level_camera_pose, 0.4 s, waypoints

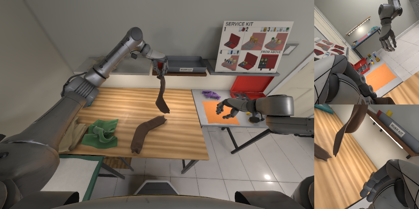R 375 493 361, -5 100 8, -51 -9 86, 20, tips 16 32 134, 25 68 135, 6 69 136, -11 70 131. L 32 350 557, 22 97 -2, -97 22 7, 0, tips 17 -40 135, 25 -51 135, 8 -53 136, -11 -51 132. Base. Head 0 48. Camera 736, 0 75 67, 100 0 0
R594623340495600508449491586020t500500500i500500500m500500500r500500500 L508587389522597498403522507000t500500500i500500500m500500500r500500500 B500500500 E500500

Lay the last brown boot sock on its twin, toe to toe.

Rm500501500 L509589390520598497403521516000t506455475i493524487m496515492
